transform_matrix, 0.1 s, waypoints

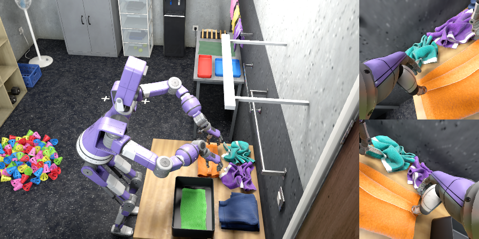R 640 -53 851, 0 0 -100, 100 1 0, 44, tips 15 17 124, 21 76 126, 4 76 125, -12 77 122. L 641 155 852, 0 0 -100, -100 -1 0, 45, tips 15 -17 124, 21 -77 125, 4 -76 125, -12 -77 122. Base. Camera 514 -1388 2391, -5 75 -66, 100 9 2
right matrix: -0.010 1.000 -0.001 0.640 1.000 0.010 0.002 -0.053 0.002 -0.001 -1.000 0.851; gripper: 0.044; thumb: 0.015 0.017 0.124; index: 0.021 0.076 0.126; middle: 0.004 0.076 0.125; ring: -0.012 0.077 0.122
left matrix: 0.006 -1.000 0.004 0.641 -1.000 -0.006 0.001 0.155 -0.001 -0.004 -1.000 0.852; gripper: 0.045; thumb: 0.015 -0.017 0.124; index: 0.021 -0.077 0.125; middle: 0.004 -0.076 0.125; ring: -0.012 -0.077 0.122
base: 0.000 0.000 0.000

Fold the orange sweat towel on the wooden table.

right matrix: -0.010 1.000 -0.015 0.633 1.000 0.010 0.001 -0.052 0.001 -0.015 -1.000 0.851; index: 0.021 0.077 0.125; middle: 0.004 0.077 0.125
left matrix: 0.005 -1.000 -0.014 0.633 -1.000 -0.005 0.003 0.152 -0.003 0.014 -1.000 0.852; gripper: 0.046; index: 0.021 -0.077 0.126; middle: 0.004 -0.077 0.125; ring: -0.012 -0.078 0.122
